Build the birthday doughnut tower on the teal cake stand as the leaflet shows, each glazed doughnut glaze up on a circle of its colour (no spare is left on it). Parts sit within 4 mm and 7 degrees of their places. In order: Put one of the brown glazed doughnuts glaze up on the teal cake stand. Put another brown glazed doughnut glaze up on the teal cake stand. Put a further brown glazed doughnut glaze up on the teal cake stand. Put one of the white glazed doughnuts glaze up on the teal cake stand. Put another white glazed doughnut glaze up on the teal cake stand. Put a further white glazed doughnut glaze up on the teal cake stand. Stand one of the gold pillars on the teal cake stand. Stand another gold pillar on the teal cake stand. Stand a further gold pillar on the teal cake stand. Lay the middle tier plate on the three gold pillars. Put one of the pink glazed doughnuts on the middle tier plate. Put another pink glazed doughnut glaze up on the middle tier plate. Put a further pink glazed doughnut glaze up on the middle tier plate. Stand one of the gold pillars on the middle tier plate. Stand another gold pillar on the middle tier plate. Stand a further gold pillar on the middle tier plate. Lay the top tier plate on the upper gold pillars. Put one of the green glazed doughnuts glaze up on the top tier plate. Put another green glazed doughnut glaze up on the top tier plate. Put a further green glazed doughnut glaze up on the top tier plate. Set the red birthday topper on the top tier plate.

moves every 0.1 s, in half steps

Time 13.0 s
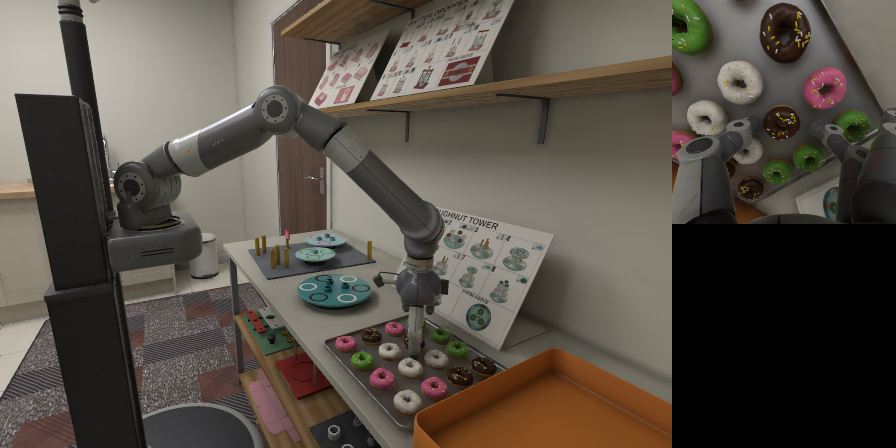C514 R550614436501600500525500597064t500455676i530625657m500543677r470625657e473488456

hold
hold
R498510499
R497492500m500501502
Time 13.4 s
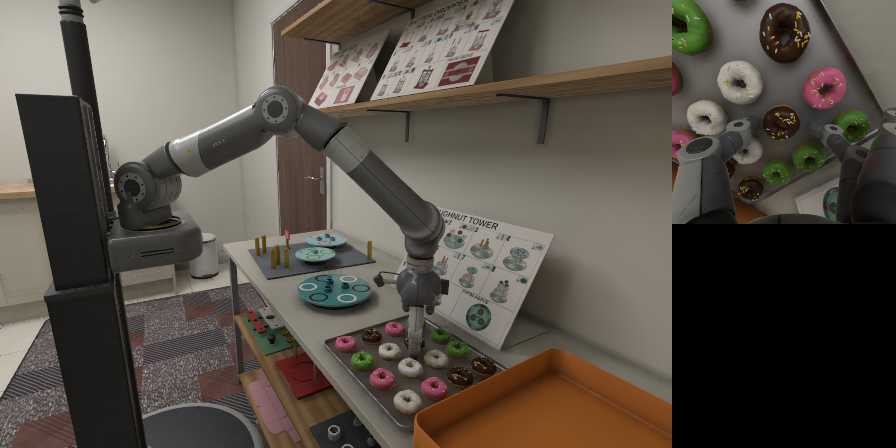C514 R550614436500600500525500597064t500455676i530625657m500542678r470625657e473488456

R492472501
R484456505500504500500
R459458511500514500500m500499499e469440521
R429468516500524500500m500499499e458426528
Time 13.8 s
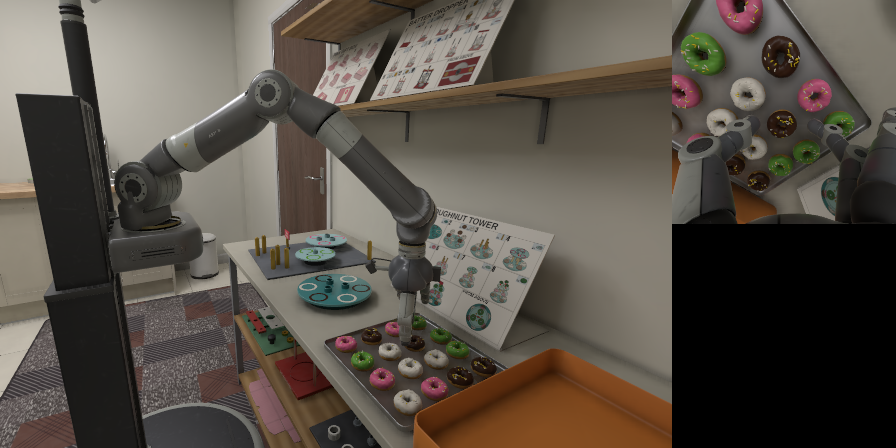C514 R543606438500600500532500595064t500455676i530625657m500543678r470625657e469479458

R413476521500528500500
R413486521500528500500
R434502517500520503500
R459512511500510503500
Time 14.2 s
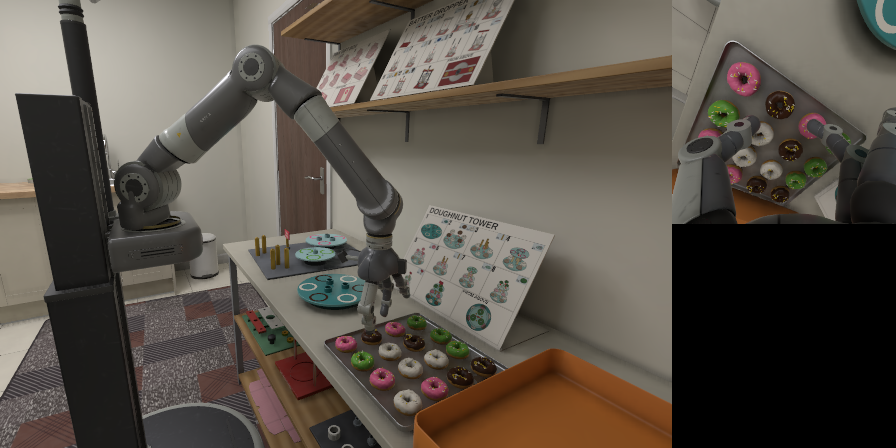C514 R527604442501600500548499588064t500455676i530625657m500542678r470625657e460466463

R482512504
R494504501
hold
hold
R500504500500502500500
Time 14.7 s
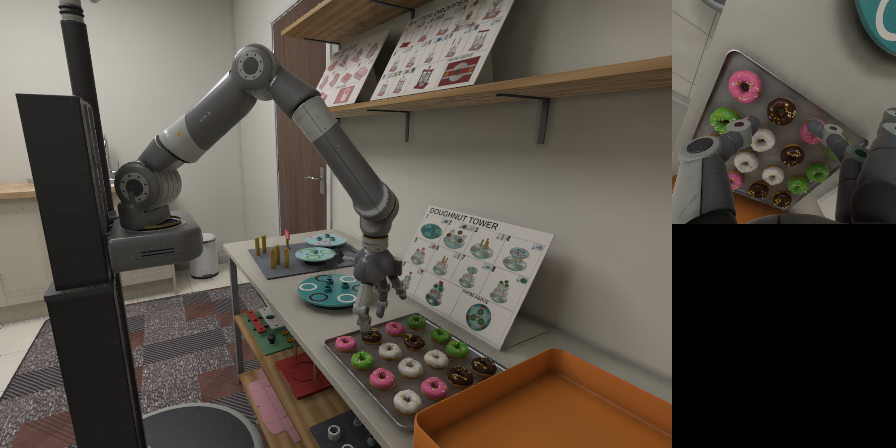C514 R525604442500600500548500588064t500455676i530625657m500542678r470625657e459466463

hold
R500508500
R501520498499500502500
R501534496499502502500
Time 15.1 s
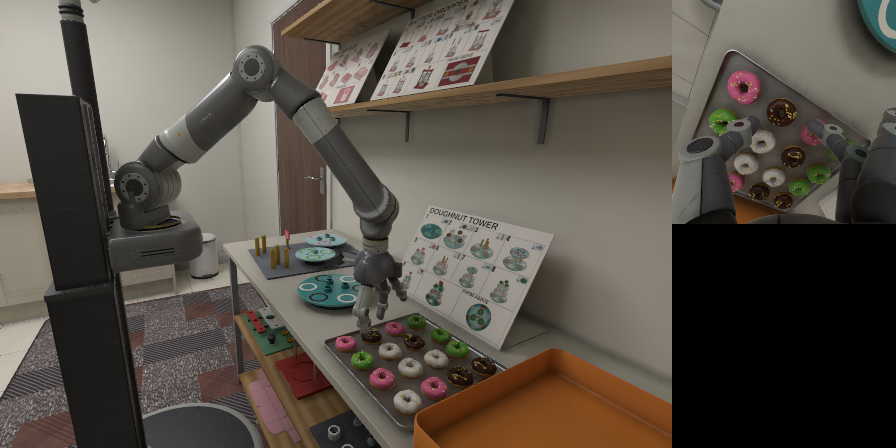C514 R525605442500600500549500587064t500455676i530625657m500542678r470625657e460467463

R501542498
R501538498
R500530500
R500522500
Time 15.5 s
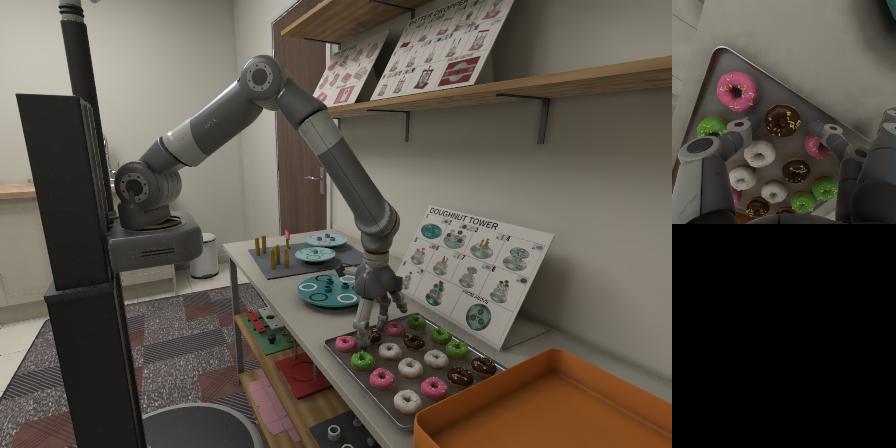C514 R526614442500600500550500587064t500455676i530625657m500542678r470625657e464472462

R498518499
R498520499
R498526499
R498528499
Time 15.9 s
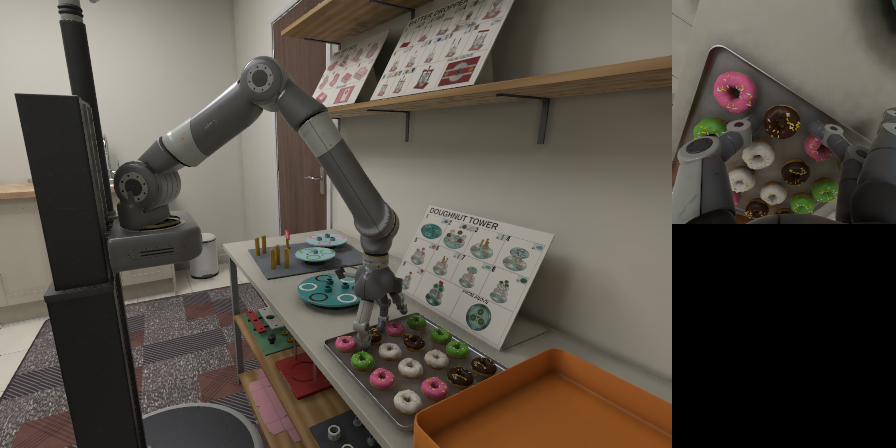C514 R526614442500600500550500587064t500455676i530625657m500542677r470625657e464472462

R498528499m500501502
hold
hold
R493516500t500508501m500493502
R490504500t500512500m500489501
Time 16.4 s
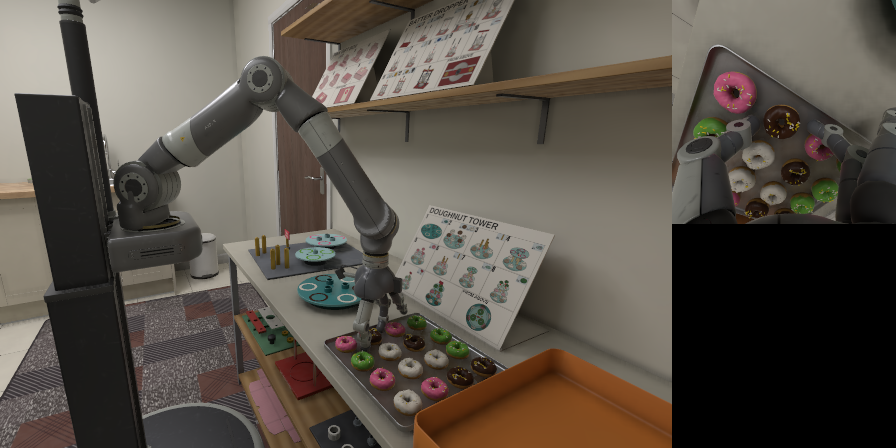C514 R526614442500600500550500587064t500455675i530625657m500542677r470625657e464472462

R492502501t500512500
R494504501t500502500m500498500
Rt500504499i500497502m500496499r500497502
Rt500504499i500495504m500496499r500495504
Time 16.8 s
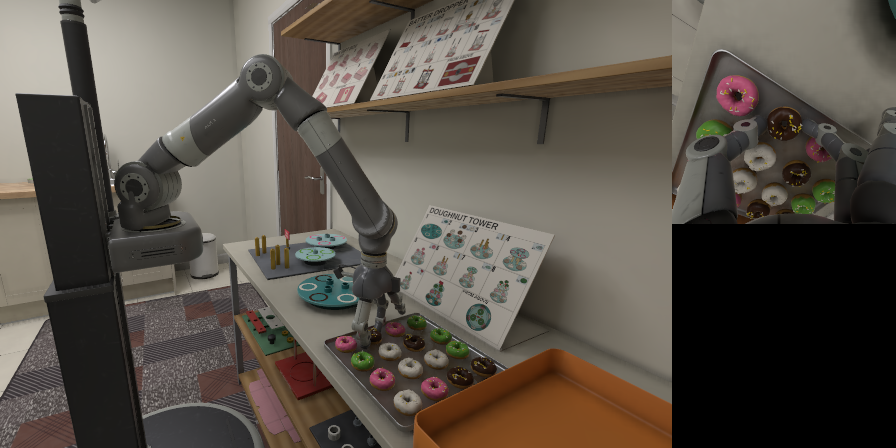C514 R524614442500600500550500587045t500465676i530623659m500534678r470623659e463471462

Ri500493506r500493506
R500500500i500492506r500492506
R500486500i500492506m500497500r500492506
R500470503t500502500
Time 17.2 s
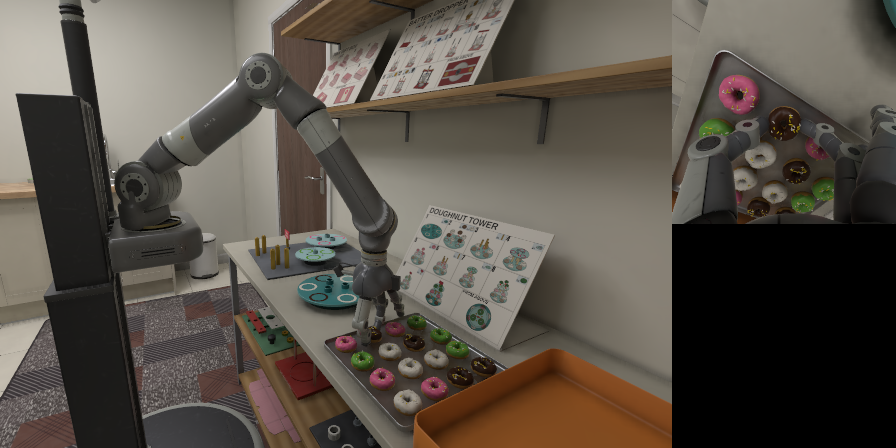C514 R524613442500600500550500587040t500468675i530615665m500531677r470615665e463470462

R499460514i500496503r500496503
R498458532t500502500m500498500
R497460563t500502500m500497500
R496466588t500502500
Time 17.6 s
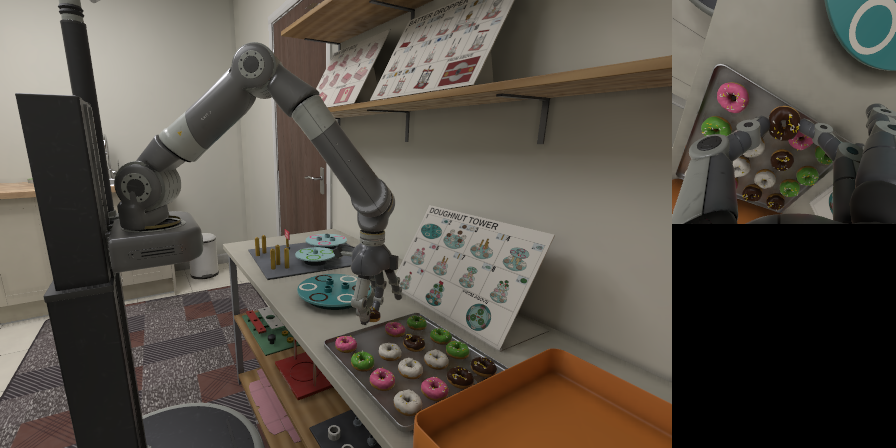C514 R524602452500600500550500587036t500469675i530611668m500529678r470611668e458464467

R494474599t500503500
R495478602m500497500e475482559
R495484605i500501499m500498500r500501499
R493488608i500502498r500502498
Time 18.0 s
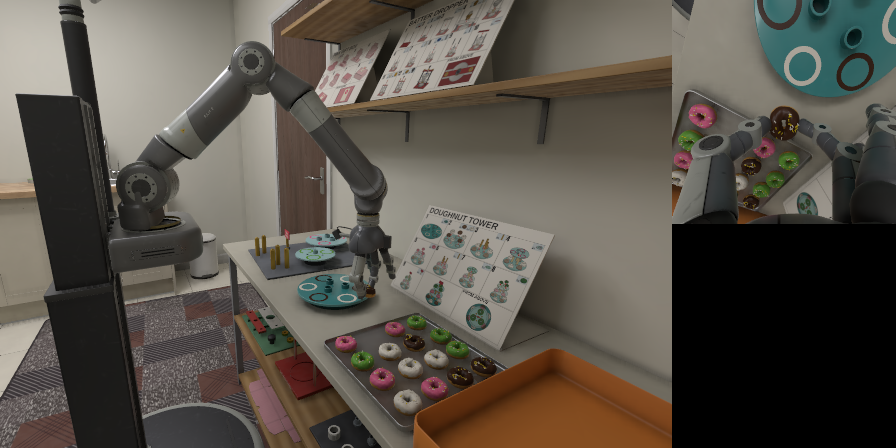C514 R523598475500600500550500587033t500471675i530611668m500527678r470611668e453460479

R494494606i500504497m500499500r500504497
R495498605i500505496r500505496
R494504599i500505496r500505496
R494512589i500505497m500499500r500505497
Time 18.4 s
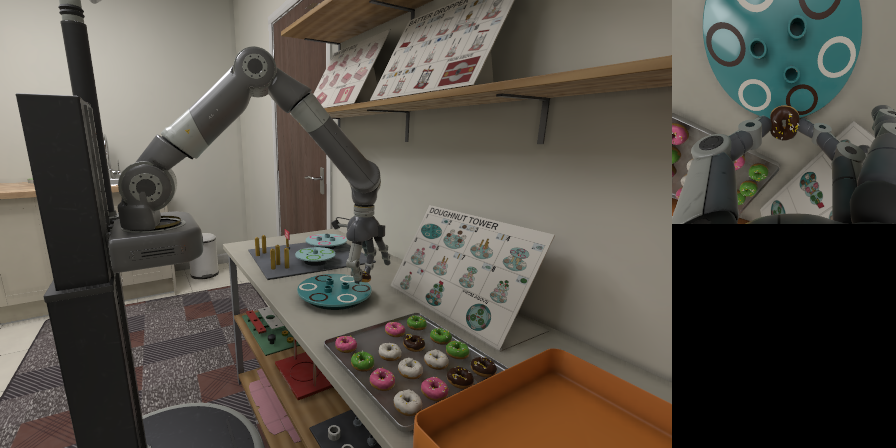C514 R521597498500600499550501587033t500471675i530616663m500528678r470616663e450461490

R497520563i500504497r500504497
R498522536i500503498r500503498
R499514514i500502498m500499500r500502498
Ri500505496r500505496
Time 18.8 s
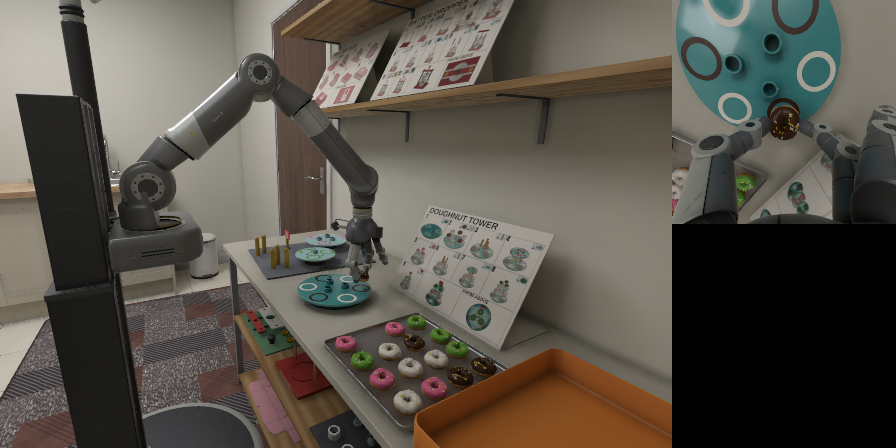C514 R521600505500600499550501587034t500471675i530618663m500528678r470618663e451463495

hold
hold
hold
hold
R500504500i500501499r500501499
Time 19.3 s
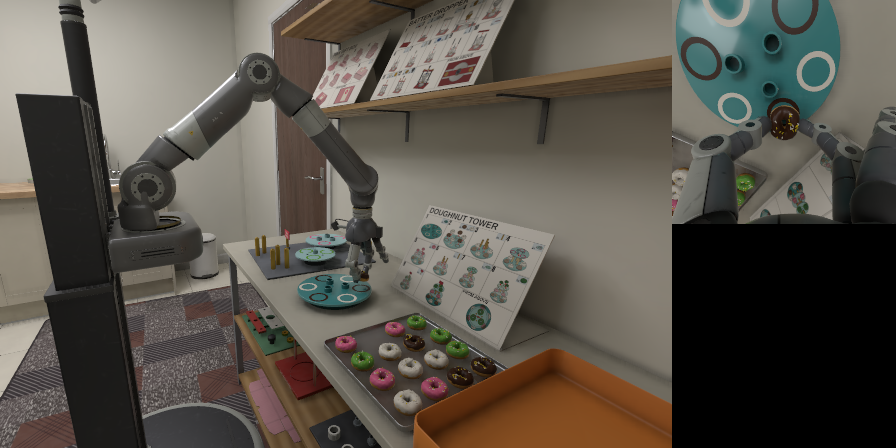C514 R521600505500600500550500587034t500471675i530622659m500528678r470622659e451463495

hold
hold
hold
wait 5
R498516499500498500500
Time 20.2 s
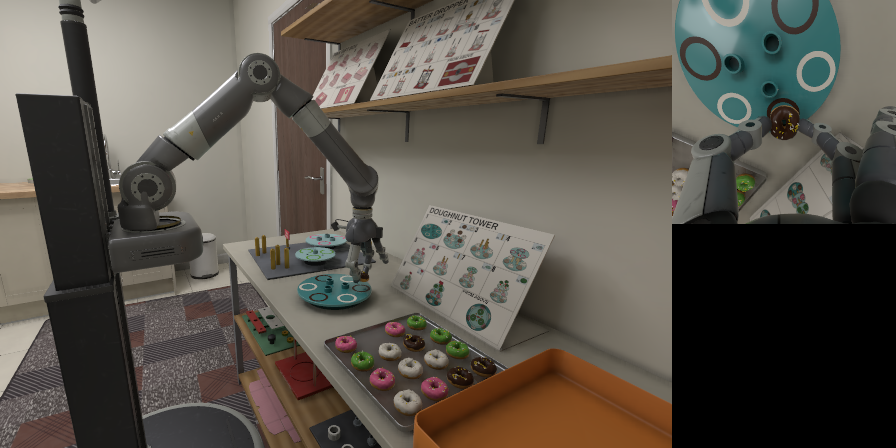C514 R521601505500600500550500587033t500471675i530621660m500528678r470621660e451463495

R500528497
R501534498
R500530500501500498500
R500518500
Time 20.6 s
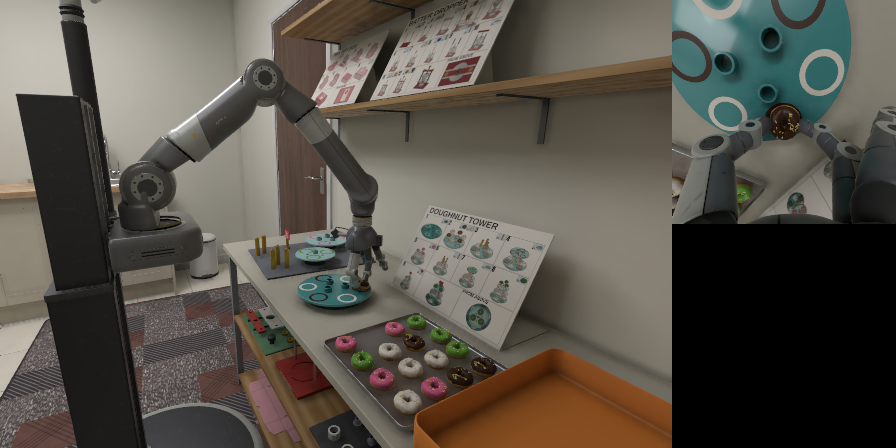C514 R521607504500600500549500587033t500471675i530621660m500528678r470621660e454466495

hold
R500502500
hold
Ri500503497m500500499r500503497
Rt500497501m500503500
Rt500491501i500504496m500508500r500504496
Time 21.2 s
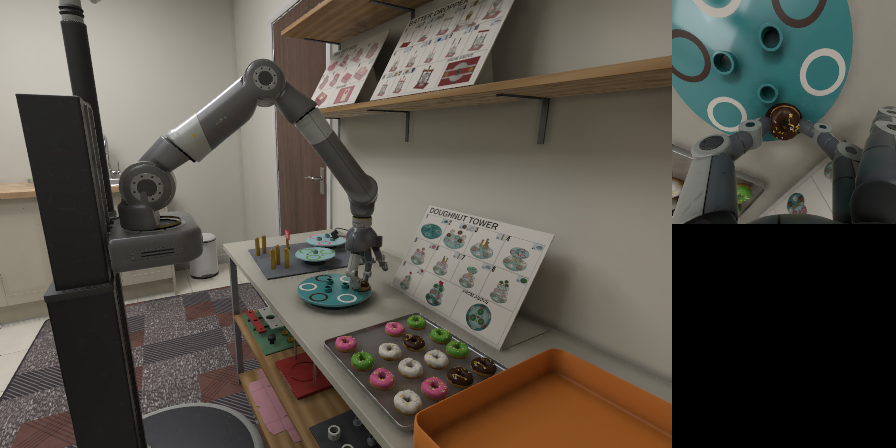C514 R521607504500600500549500587035t500471675i530621661m500529678r470621661e455467495

Rt500488500m500510500
Rt500490500m500509500
hold
Rt500497500
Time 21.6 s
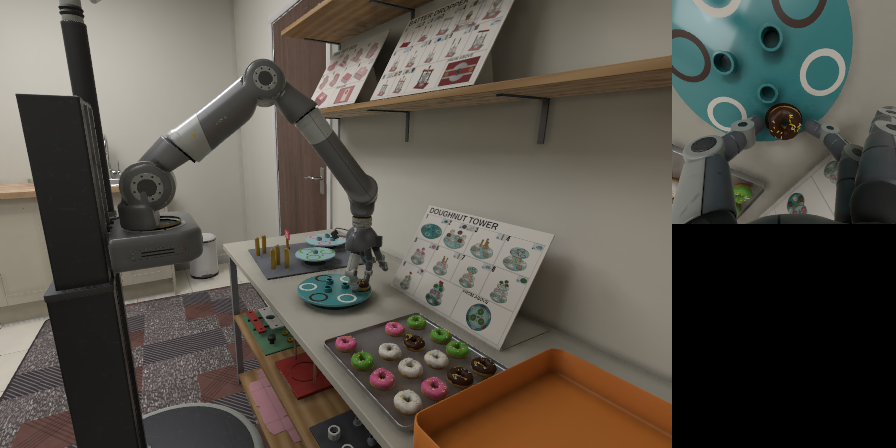C514 R521607504500600500549500587054t500461676i530621661m500538678r470621661e455467495

hold
R500500500
R500486500
R500472497
R504464488
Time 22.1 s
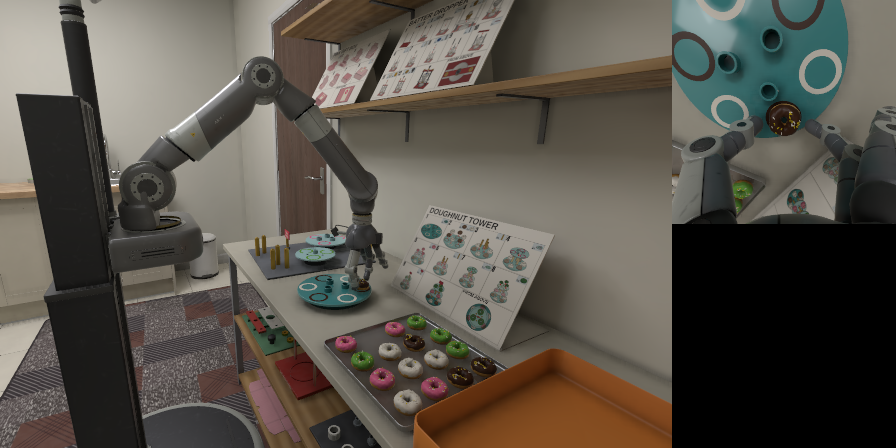C514 R521604504500600500549500587057t500459676i530621661m500539678r470621661e453465494

R512466471500498500500
R523474444499494502500
R534480420499492502500e509496462
R539488407502490501500e517502455
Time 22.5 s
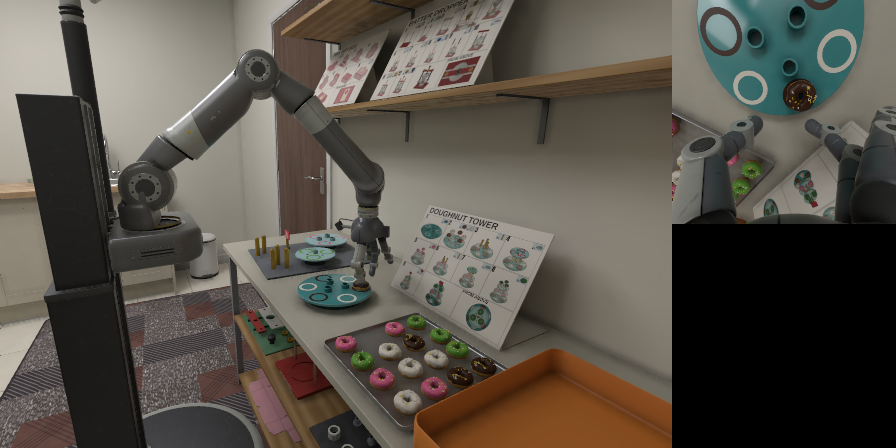C514 R525598495500600500546500589057t500459676i530621661m500540678r470621661e453463488

R540496402502488501500
R540500402500488500500
R542504403498490499500
R540506402500490500500
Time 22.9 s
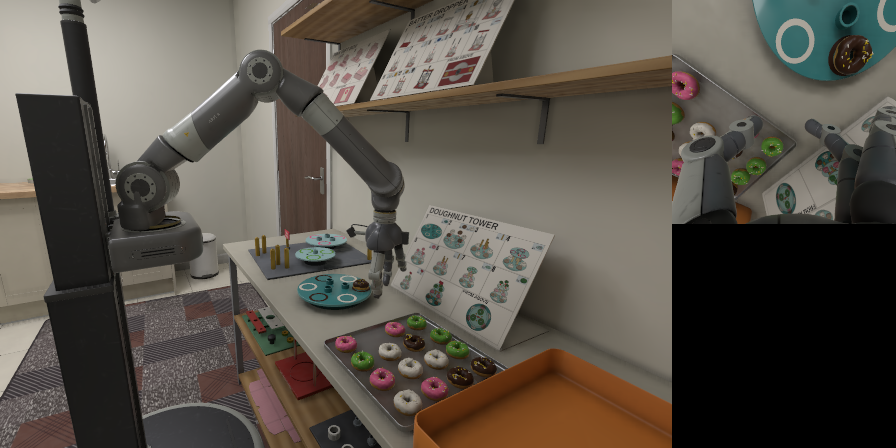C514 R534596474500600500538500592057t500459676i530621661m500540678r470621661e459466477

R541508401500488500500
R540514402498488499500
R540518405498490499500
R538522411501490498500
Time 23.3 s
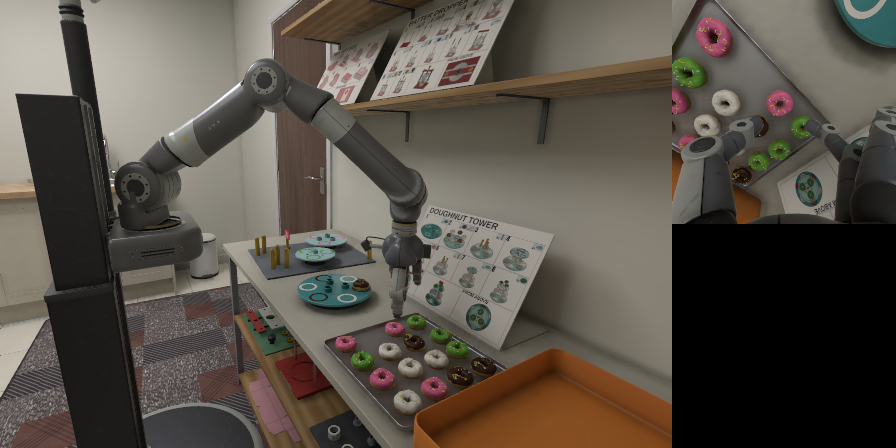C514 R544599449499600500529500596057t500459676i530621661m500540678r470621661e465473465

R532526419501492498500
R523526444498496499500
R512524471498498499500
R506516489
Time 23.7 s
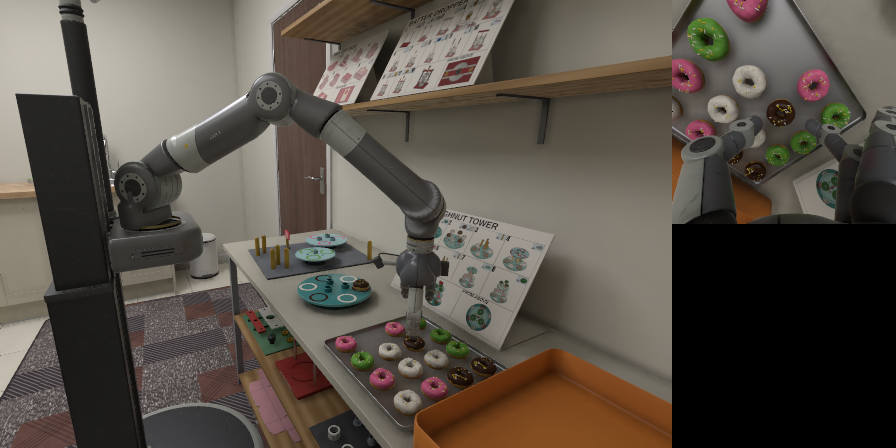C514 R549604437499600500525500597057t500459676i530621661m500540678r470621661e470481457

hold
hold
hold
R499512502
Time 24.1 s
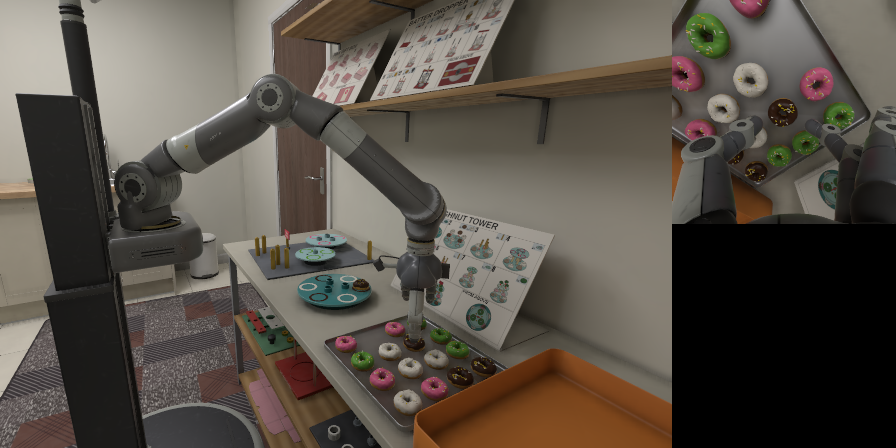C514 R549605436500600500525500597057t500459676i530621661m500540678r470621661e470482457

R499524502
R499534502
R500536500
R500534500
